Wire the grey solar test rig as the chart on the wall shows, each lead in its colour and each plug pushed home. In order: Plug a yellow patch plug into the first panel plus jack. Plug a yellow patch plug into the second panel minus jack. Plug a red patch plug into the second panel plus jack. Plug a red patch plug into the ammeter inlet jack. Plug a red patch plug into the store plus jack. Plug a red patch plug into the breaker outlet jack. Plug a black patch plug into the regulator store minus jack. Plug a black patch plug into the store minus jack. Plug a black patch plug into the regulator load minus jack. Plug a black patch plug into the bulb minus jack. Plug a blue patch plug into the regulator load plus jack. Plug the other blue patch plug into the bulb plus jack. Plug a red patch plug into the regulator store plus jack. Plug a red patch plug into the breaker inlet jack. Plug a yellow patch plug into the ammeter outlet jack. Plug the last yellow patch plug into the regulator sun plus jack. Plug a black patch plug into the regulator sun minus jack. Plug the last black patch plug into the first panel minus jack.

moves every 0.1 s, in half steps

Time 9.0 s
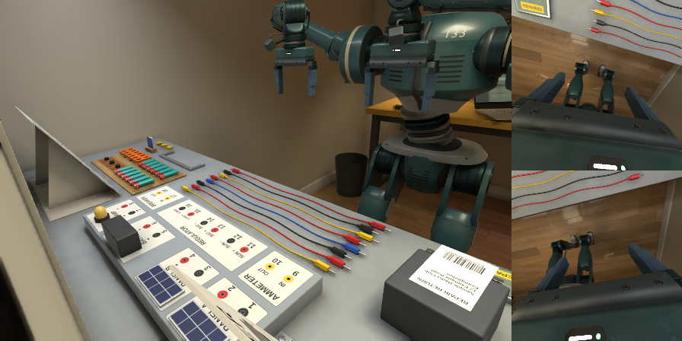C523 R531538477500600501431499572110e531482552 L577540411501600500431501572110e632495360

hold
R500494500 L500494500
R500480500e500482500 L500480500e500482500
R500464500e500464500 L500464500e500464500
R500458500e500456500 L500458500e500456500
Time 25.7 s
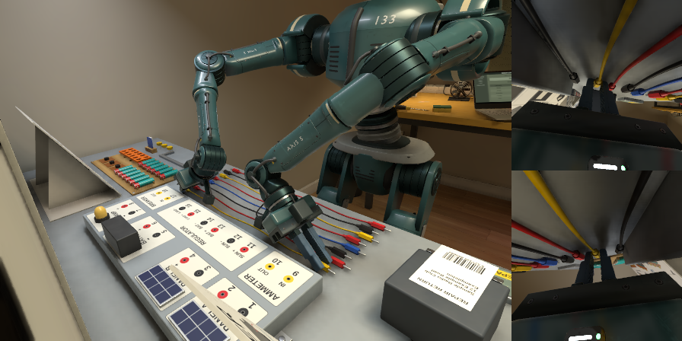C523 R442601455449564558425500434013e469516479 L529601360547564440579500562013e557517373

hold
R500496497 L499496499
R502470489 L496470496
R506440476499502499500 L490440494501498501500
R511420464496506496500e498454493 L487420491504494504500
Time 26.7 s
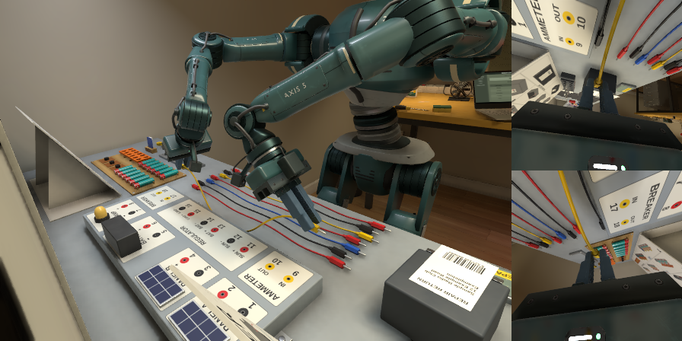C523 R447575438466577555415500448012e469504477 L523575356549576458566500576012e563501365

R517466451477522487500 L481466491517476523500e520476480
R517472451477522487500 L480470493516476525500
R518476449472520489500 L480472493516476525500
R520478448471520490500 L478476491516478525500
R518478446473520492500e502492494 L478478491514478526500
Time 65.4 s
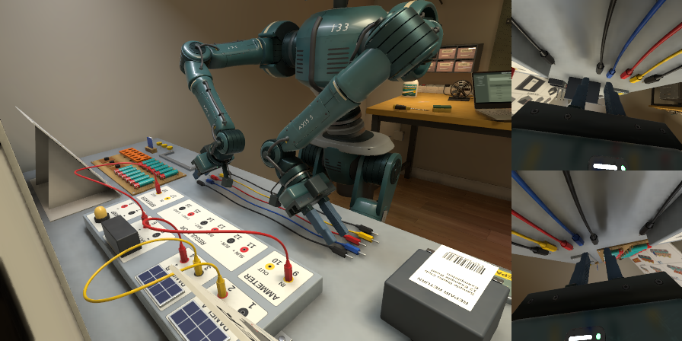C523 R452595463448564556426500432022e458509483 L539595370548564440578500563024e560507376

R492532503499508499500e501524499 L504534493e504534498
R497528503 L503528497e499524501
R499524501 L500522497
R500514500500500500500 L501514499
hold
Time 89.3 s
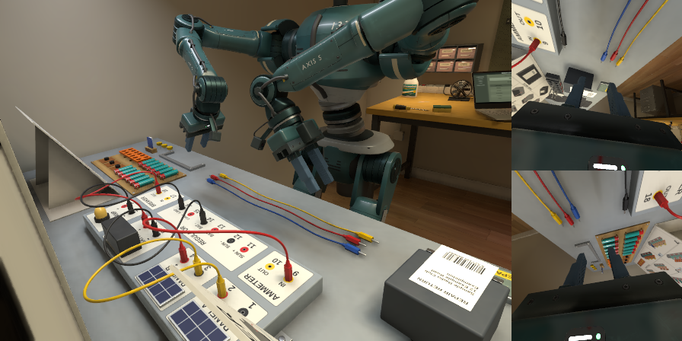C523 R455570458461579547423500436040e453490495 L533570379543579456570501571040e570492373

R530538524524482521500 L550540475476518476500e476514508
R530552524524482521500 L551552473476518479500
R525564520516486515500e524544446 L543562476484512485500
R521568516509492508500e519548461 L533568484491506492500
R513560509e510540480 L519560490494504497500
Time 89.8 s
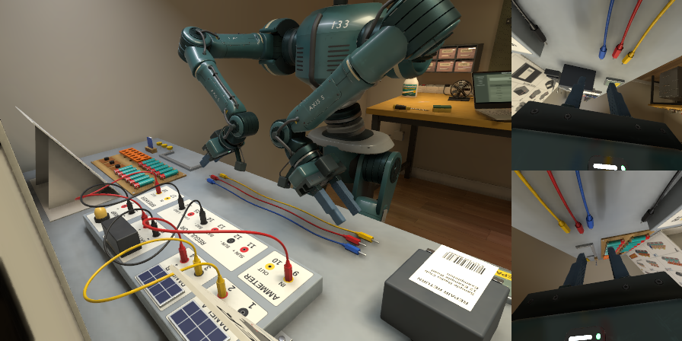C523 R461586464444564552432501427040e459500482 L545586373548564440578500562040e565499374

R504544504 L507544495
R500522500 L501522499500500500500
L500508500
hold
R500500500
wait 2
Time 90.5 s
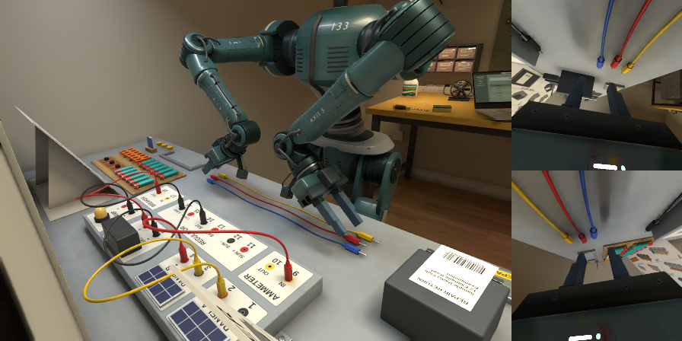C523 R462590464445565552432500427040e460504481 L545590373547564439579501562040e564504374

R497518503500500500480 L503516497500504500488
R492534506500498503500 L505534491501510499500e504524496
R490538505 L505540491501510499500e514538494
R493534502 L504536493
R499530501 L503530497501502501500
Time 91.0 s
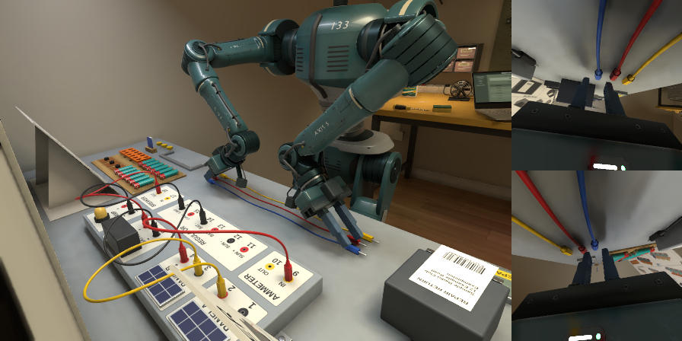C523 R460598465443564552432500427020e461510480 L546598371544564437582500558028e566510373

R499524501 L501522499
R499514501 L500520500
R497512503500500497480 L501522499501500501472
hold
R500508503
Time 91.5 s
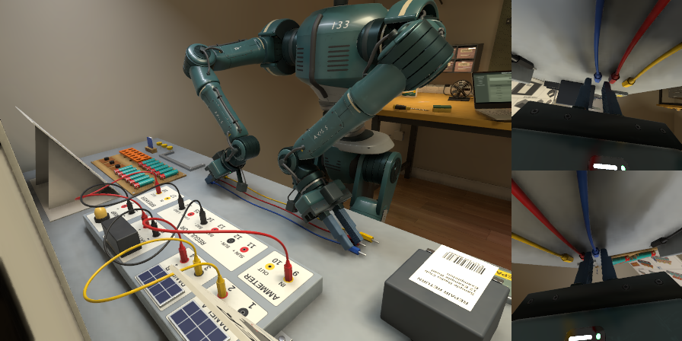C523 R460600465443564552432500426014e461512479 L546599371545562436582498557016e565512374

L499518501
hold
hold
R496486499 L495494503
R490456493 L486464506
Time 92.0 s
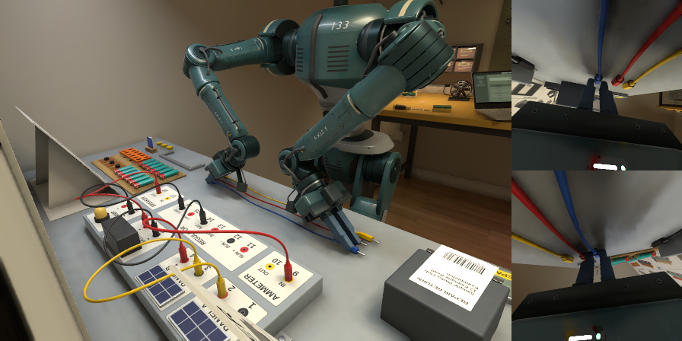C523 R460600466443564552432500426012e461511480 L546599371544564437582500557011e565511374

R481426485499506499500 L475434510504496504500
R475412483496514496500 L463412515507488507500
R472418483491522492500e483438533 L457416518510480509500
R475434483488528489500 L460432518513476509500
R478450483484532488500 L464450516515474511500
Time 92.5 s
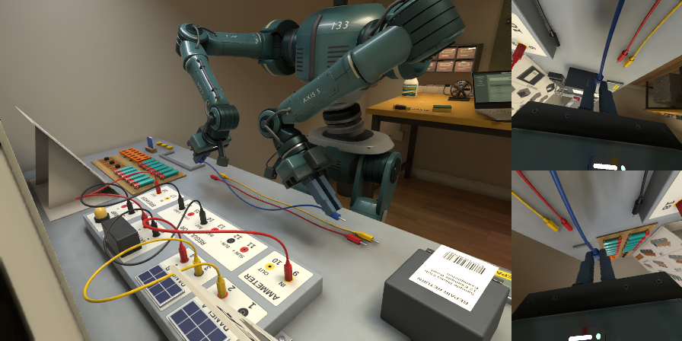C523 R453579461456571555422500437012e456497487 L536579375547572448574500567010e567500373

R481460485484532488500 L466460517516472515500
R481466485481530488500 L467466519514472518500e506480500
R482470484478528488500 L466470517515474519500
R481474483477528490500 L464472519515476519500
R481478483477528493500 L464476519514476521500
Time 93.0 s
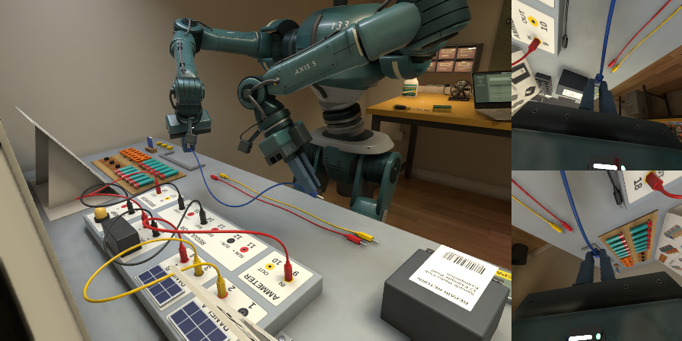C523 R448569456480585549408500462012e452493497 L527570380545585471555500584010e569496372

R482480481476528494500 L463478518513476522500
R481480480476526494500 L460480518511476523500
R479480478476526494500 L459482519511476523500
R479482478474528496500 L459484519511476523500
R479486478473528497500e493494529 L459486519510476525500
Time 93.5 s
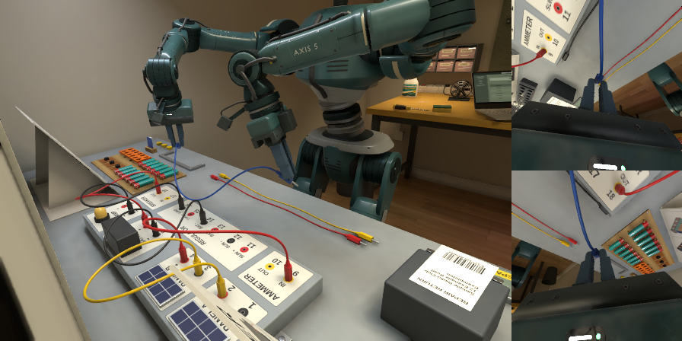C523 R442564450496595531401500488012e449492505 L516564385529595490534500594010e571496372

R478488477474526499500 L459486519507476525500
R477490474475526501500 L456488519507476525500
R477492474475528501500 L456492519507476525500
R477492474473526503500 L453492520504476525500e500500500
R475494474472526504500 L453494520503476527500e499494501
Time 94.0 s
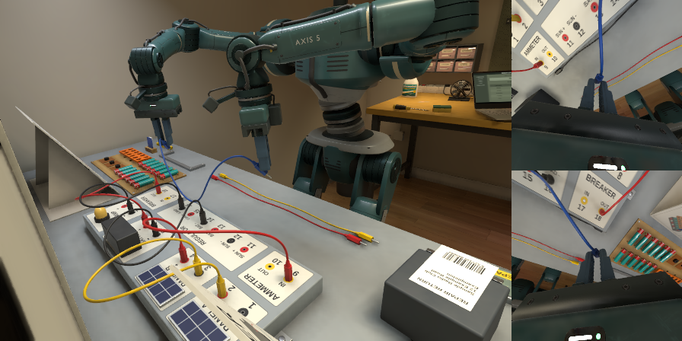C523 R436560444501600507401500514012e448492512 L503561390507600499512500599010e572496371

R473494470471524506500 L449494521503480530500
R470496468469520507500 L446498518502482531500
R467500465468516509500 L440500519500486533500
R463504464467510510500e496508523 L437502519500490535500
R460506464465506512500e496512523 L436506520499494537500
